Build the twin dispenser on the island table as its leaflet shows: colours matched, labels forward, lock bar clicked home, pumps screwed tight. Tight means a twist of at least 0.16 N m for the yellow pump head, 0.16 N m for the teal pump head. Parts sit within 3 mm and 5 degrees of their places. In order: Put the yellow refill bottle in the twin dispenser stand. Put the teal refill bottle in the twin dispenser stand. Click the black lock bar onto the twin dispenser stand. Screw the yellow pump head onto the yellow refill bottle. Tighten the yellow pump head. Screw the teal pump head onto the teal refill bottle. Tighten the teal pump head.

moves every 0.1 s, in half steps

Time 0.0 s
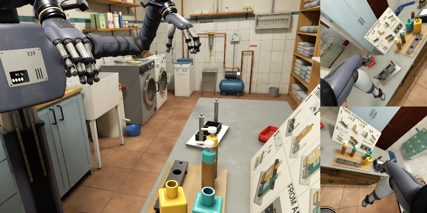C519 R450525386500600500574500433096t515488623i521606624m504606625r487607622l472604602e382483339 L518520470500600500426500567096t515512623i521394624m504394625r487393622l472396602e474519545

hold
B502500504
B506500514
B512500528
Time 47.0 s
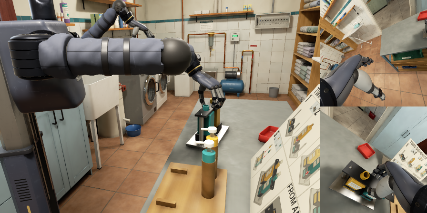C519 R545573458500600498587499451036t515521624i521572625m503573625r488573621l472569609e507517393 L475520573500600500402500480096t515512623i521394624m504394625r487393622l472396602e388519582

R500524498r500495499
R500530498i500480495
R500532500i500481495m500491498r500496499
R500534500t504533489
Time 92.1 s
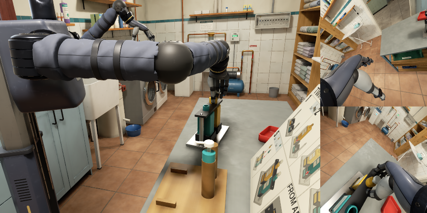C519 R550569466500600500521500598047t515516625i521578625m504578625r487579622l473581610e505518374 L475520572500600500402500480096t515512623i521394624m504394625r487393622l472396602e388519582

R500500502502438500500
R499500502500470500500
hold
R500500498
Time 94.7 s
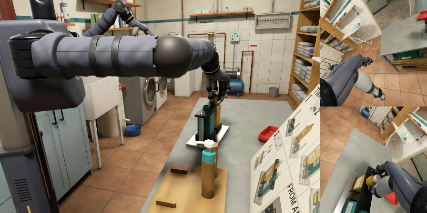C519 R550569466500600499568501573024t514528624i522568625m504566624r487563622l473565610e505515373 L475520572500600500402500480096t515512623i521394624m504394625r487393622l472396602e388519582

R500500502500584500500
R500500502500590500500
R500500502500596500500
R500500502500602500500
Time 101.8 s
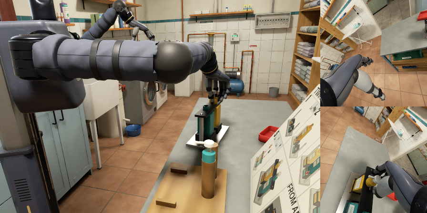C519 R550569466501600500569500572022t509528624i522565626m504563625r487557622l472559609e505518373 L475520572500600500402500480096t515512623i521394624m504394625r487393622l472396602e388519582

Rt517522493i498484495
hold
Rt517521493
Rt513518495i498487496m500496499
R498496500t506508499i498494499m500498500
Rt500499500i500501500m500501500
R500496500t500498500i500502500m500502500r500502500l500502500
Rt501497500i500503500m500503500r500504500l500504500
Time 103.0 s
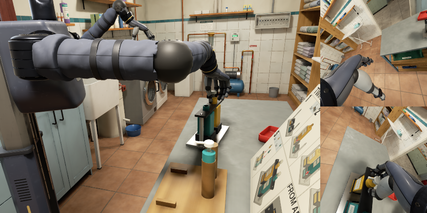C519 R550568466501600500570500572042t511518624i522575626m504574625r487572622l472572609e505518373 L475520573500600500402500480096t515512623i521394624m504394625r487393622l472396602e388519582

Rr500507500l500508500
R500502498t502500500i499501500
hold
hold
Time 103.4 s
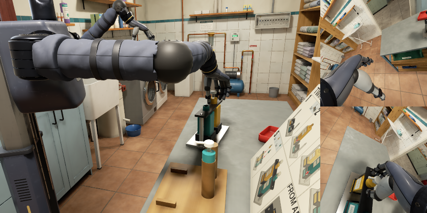C519 R550569466501600500570500572048t515515624i521579625m504578625r487578622l472580609e505518373 L475520573500600500402500480096t515512623i521394624m504394625r487393622l472396602e388519582

R500500500
hold
R500494500
R500478500
R500456500
R500434498
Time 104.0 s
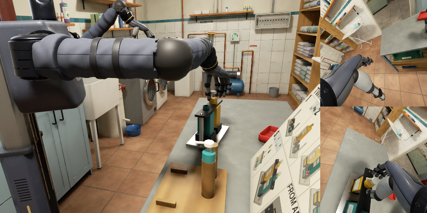C519 R550564466501600500570500572048t515515624i521579625m504578625r487578622l472580609e505516373 L475520572500600500402500480096t515512623i521394624m504394625r487393622l472396602e388519582

R498418492
R493410481500498500500e494450483
R490412465500496502500
R484424442500494502500
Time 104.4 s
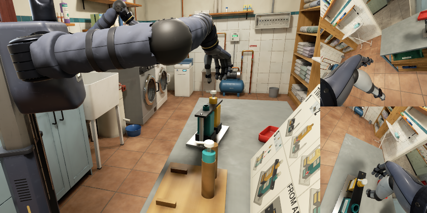C519 R549545462501600500569500573048t515515624i521579625m504578625r487578622l472580609e503506369 L475520573500600500402500480096t515512623i521394624m504394625r487393622l472396602e388519582

R481446422500494500500
R478472409500492500500
R475494403500492500500
R474512401499492502500
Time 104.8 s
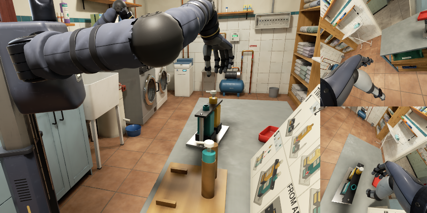C519 R544538443501600500565499576048t515515624i521579625m504578625r487578622l472580609e497506352 L475520572500600500402500480096t515512623i521394624m504394625r487393622l472396602e388519582

R474518401499492502500e449514416
R477520403498490500500e444514419
R475522403500490500500e439516424
R475522403500492502500
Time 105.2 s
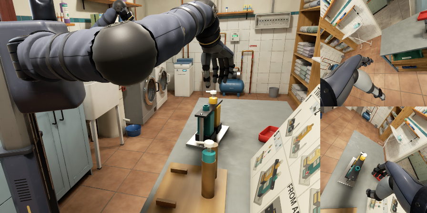C519 R538542421501600500559499581048t515515624i521579625m504578625r487578622l472580609e484509334 L475520573500600500402500480096t515512623i521394624m504394625r487393622l472396602e388519582

R475520403499492502500
R475520403499492502500
R477520403500492500500
R475520403500492500500
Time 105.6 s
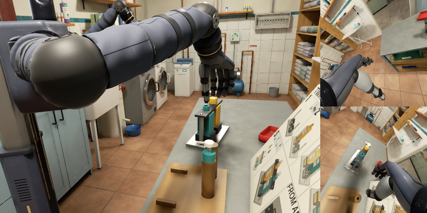C519 R533547400501600500554499584048t515515624i521579625m504578625r487578622l472580609e468513321 L475520573500600500402500480096t515512623i521394624m504394625r487393622l472396602e388519582

R475520403500492502500
R477520403499490502500
R479524411498492500500
R480534427500494500500
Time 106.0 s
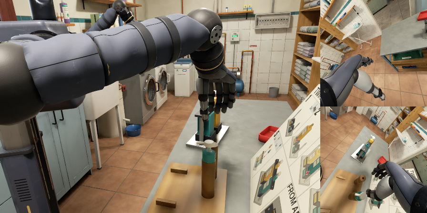C519 R527551379501600500549500587048t515515624i521579625m504578625r487578622l472580609e453513313 L475520572500600500402500480096t515512623i521394624m504394625r487393622l472396602e388519582

R487538447500496500500
R494538475
R499532494
R500516502
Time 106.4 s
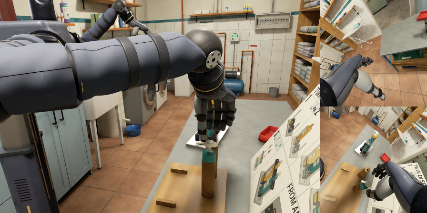C519 R525559372501600500547500588048t515515624i521579625m504578625r487578622l472580609e447513311 L475520572500600500402500480096t515512623i521394624m504394625r487393622l472396602e388519582

hold
R500500500
hold
R500506500
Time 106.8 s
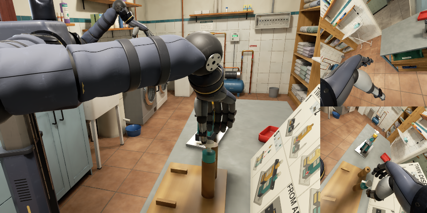C519 R525560372501600500547500588048t515515624i521579625m504578625r487578622l472580609e447514311 L475520572500600500402500480096t515512623i521394624m504394625r487393622l472396602e388519582

R500522500499498502500
R500536498
R500546498
R500548498
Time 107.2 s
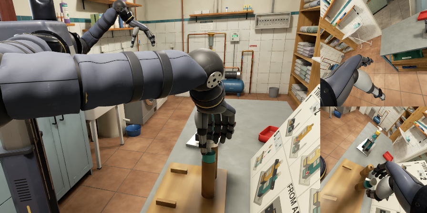C519 R525568372499600499546501589048t515515624i521579625m504578625r487578622l472580609e448514311 L475520572500600500402500480096t515512623i521394624m504394625r487393622l472396602e388519582

R500542500
R500532500
hold
hold
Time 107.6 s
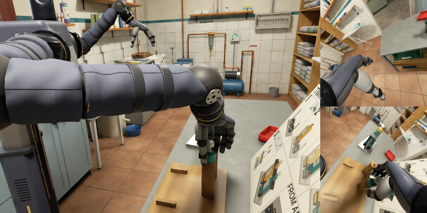C519 R525574372499600499546501589048t515515624i521579625m504578625r487578622l472580609e448515311 L475520572500600500402500480096t515512623i521394624m504394625r487393622l472396602e388519582

hold
R498500500
Rt500503500i500497500m500497500r500497500l501498500
R500500500t500511500i500489500m500489500r500488500l501490500
Rt500512500i500488500m500488500r500487500l500489500
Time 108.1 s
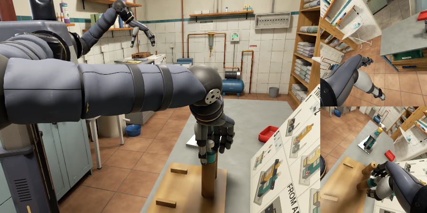C519 R525574372500600499546501589041t515519624i521575626m504575625r487575622l473577610e448515311 L475520572500600500402500480096t515512623i521394624m504394625r487393622l472396602e388519582

Rt500511500i500489500m500493500r500494499l500490500
Rt500503500i500498500m500499500r500496499
Rt501505499i500498499m500499499l500497500
Rt501509497i500497498m500497498r500497500
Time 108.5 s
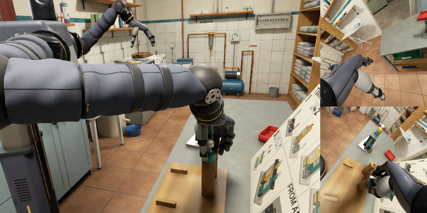C519 R525574372500600499546501589027t515526624i521568626m504569626r487566621l472567610e448515311 L475520572500600500402500480096t515512623i521394624m504394625r487393622l472396602e388519582

R500486500t501508498
R500470500t500509498i500494499m500495499r500497500l500497500
R500452500
R498442500
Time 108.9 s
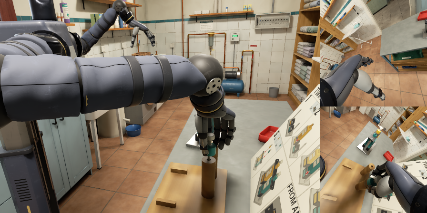C519 R525568372500600499546501589025t515527624i521567625m504568625r487563621l472565610e448514311 L475520572500600500402500480096t515512623i521394624m504394625r487393622l472396602e388519582

R500436500
R500434500
R500436500
R500438500
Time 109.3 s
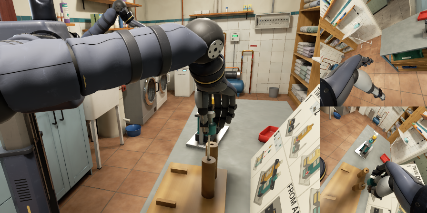C519 R525554372500600499546501589025t515527624i521566625m504568625r487562621l472564610e448513311 L475520572500600500402500480096t515512623i521394624m504394625r487393622l472396602e388519582

R500446500
R500460500
R500476500
hold
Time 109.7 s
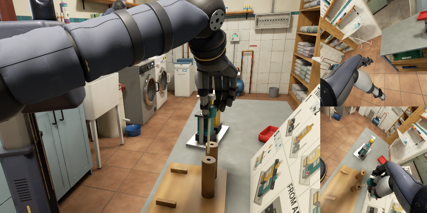C519 R525544372500600499546501589025t515527624i521566625m504568625r487562621l472564610e449513312 L475520573500600500402500480096t515512623i521394624m504394625r487393622l472396602e388519582

hold
hold
R503496520500502500500
R508490541
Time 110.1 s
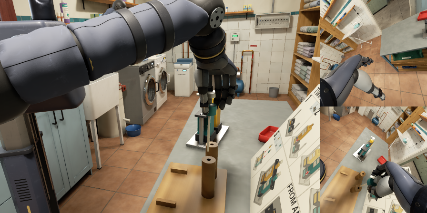C519 R525544374499600499547501588025t515527624i521566625m504568625r487562621l472564610e450513312 L475520572500600500402500480096t515512623i521394624m504394625r487393622l472396602e388519582

R511482563500504500500e541494515 Le500500502
R515478581500506500500e550490521
R517474595500506498500
R516474601500506500500
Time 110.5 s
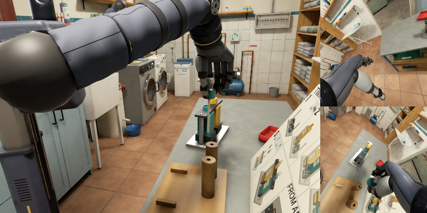C519 R529539393500600499551501586025t515527624i521566625m504568625r487562621l472564610e462511317 L475520572500600500402500480096t515512623i521394624m504394625r487393622l472396602e388519582

R516472603502508500500
R516472603502508500500
R516472603501506498500e572480559
R516474603500506498500e569474566
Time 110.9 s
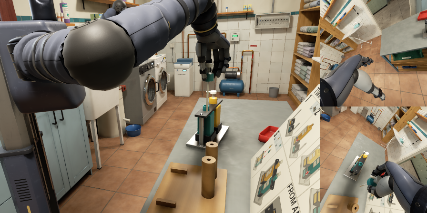C519 R533533416500600500555500583025t515527624i521566625m504568625r487562621l472564610e479508329 L475520572500600500402500480096t515512623i521394624m504394625r487393622l472396602e388519582

R516472603500508500500e567472572
R516472603502508500500e561476576
R516476603501506498500e554472578
R515486597501506498500
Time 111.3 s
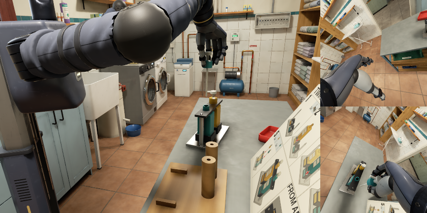C519 R537527439500600500560500580025t515527624i521566625m504568625r487562621l472564610e492502345 L475520573500600500402500480096t515512623i521394624m504394625r487393622l472396602e388519582

R511516573500506500500
R507548546500504500500
R505556519
R501544504
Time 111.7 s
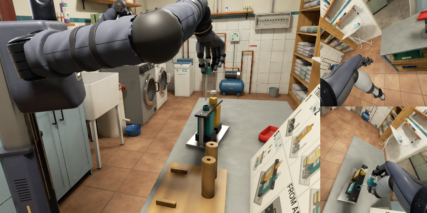C519 R538536448500600500562500579025t515527624i521566625m504568625r487562621l472564610e498504354 L475520573500600500402500480096t515512623i521394624m504394625r487393622l472396602e388519582

R500522498
hold
hold
R500500500
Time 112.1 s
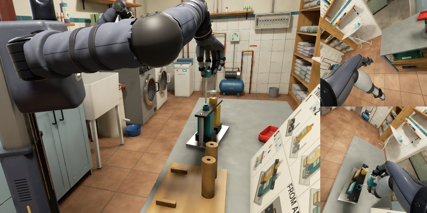C519 R538538448500600500562500579025t515527624i521566625m504568625r487562621l472564610e498505354 L475520573500600500402500480096t515512623i521394624m504394625r487393622l472396602e388519582

hold
hold
hold
hold
R500516498500498498500
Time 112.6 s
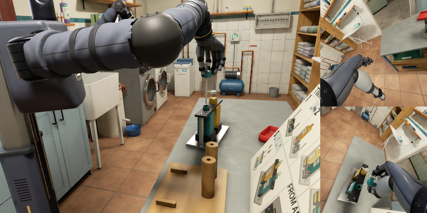C519 R538538447500600500562500579025t515527624i521566625m504568625r487562621l472564610e498505354 L475520572500600500402500480096t515512623i521394624m504394625r487393622l472396602e388519582

R500534498500496498500
R500554498
R500568498502498500500
R500576498e498532492
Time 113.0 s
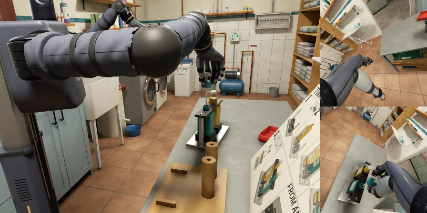C519 R538549447501600500560499580025t515527624i521566625m504568625r487562621l472564610e497511352 L475520573500600500402500480096t515512623i521394624m504394625r487393622l472396602e388519582

R500574500e500524498
R500562500
R500548500
R500526500
